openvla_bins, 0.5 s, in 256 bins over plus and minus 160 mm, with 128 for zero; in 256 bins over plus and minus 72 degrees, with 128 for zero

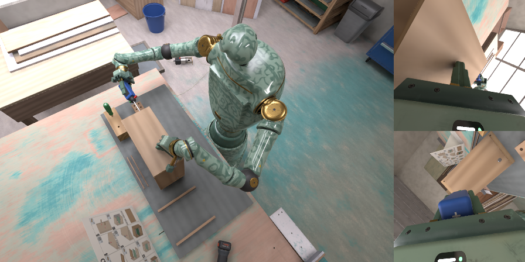R -366 -197 1128, 27 93 -26, 38 15 91, 42. L -166 70 939, -66 2 75, -60 -61 -51, 0. Base. Camera 1183, 4 -45 -89

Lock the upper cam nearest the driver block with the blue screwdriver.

128 129 128 128 128 128 74 127 130 132 128 128 128 1 128 128 128
